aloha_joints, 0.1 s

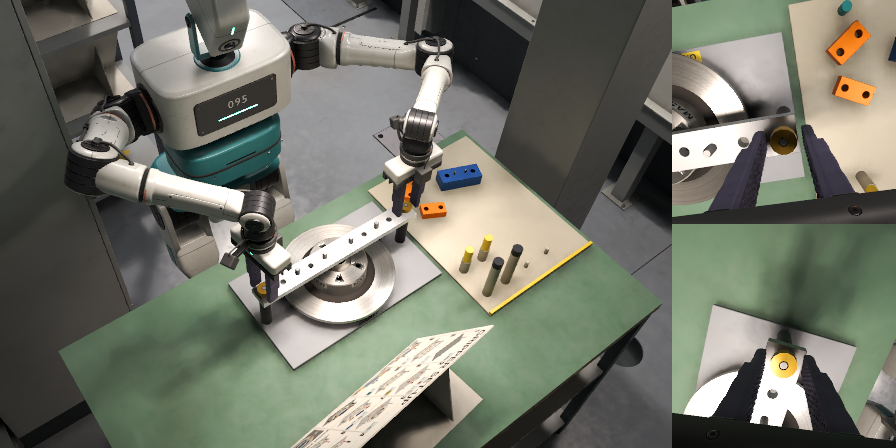R joints 123 26 -122 90 -59 76 131, 491 -145 146, 0 0 -100, -98 -19 0, 42. L joints 95 48 -82 97 -85 102 -129, 475 245 146, 0 0 -100, -2 100 0, 42. Torso joints 373. Base. Camera 1218 -507 1414, -49 37 -79, 56 83 3
[1.666, 0.836, -1.427, 1.698, -1.479, 1.774, -2.244, 0.32, 2.155, 0.460, -2.132, 1.570, -1.038, 1.332, 2.278, 0.33, 0.373, 0.000, 0.000, 0.000]

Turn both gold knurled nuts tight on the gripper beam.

[1.667, 0.835, -1.429, 1.698, -1.479, 1.774, -1.799, 0.32, 2.108, 0.484, -2.063, 1.571, -1.091, 1.373, 1.858, 0.33, 0.373, 0.000, 0.000, 0.000]
